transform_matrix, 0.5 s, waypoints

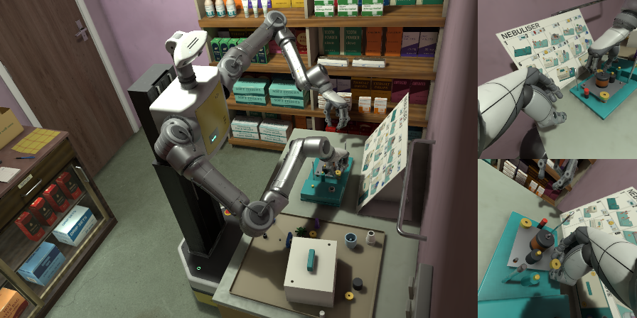R 582 70 51, 9 -4 -100, 41 91 0, 20, tips 15 31 134, 26 68 135, 7 68 135, -11 46 60. L 524 298 110, -1 -37 -93, -95 29 -11, 32, tips 15 -27 134, 26 -74 136, 7 -75 135, -11 -43 71. Base. Camera 832 -1061 1168, -39 65 -65, 91 37 -18
right matrix: -0.908 0.409 0.090 0.582 0.408 0.912 -0.039 0.070 -0.098 0.001 -0.995 0.051; gripper: 0.020; thumb: 0.015 0.031 0.134; index: 0.026 0.068 0.135; middle: 0.007 0.068 0.135; ring: -0.011 0.046 0.060
left matrix: -0.307 -0.952 -0.006 0.524 -0.882 0.287 -0.374 0.298 0.358 -0.110 -0.927 0.110; gripper: 0.032; thumb: 0.015 -0.027 0.134; index: 0.026 -0.074 0.136; middle: 0.007 -0.075 0.135; ring: -0.011 -0.043 0.071
base: 0.000 0.000 0.000

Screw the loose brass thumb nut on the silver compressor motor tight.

right matrix: -0.907 0.411 0.094 0.582 0.409 0.912 -0.041 0.070 -0.103 0.001 -0.995 0.071; gripper: 0.030; thumb: 0.014 0.027 0.134; index: 0.026 0.073 0.135; middle: 0.007 0.073 0.135; ring: -0.011 0.043 0.068
left matrix: -0.426 -0.903 -0.052 0.535 -0.848 0.418 -0.326 0.270 0.317 -0.095 -0.944 0.150; gripper: 0.031; thumb: 0.014 -0.028 0.133; middle: 0.007 -0.074 0.135
